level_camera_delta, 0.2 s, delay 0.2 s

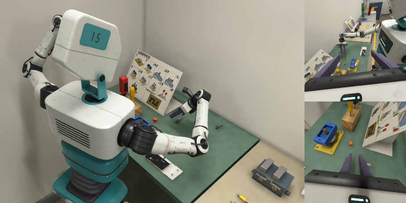R 166 979 1232, -51 78 37, 60 1 80, 27. L -234 605 1210, 78 50 -38, -44 -1 -90, 128. Base. Camera 1068, 2 59 81, 100 -4 0

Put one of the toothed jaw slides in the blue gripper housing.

R548509517498495496500 L500500500 B500500500
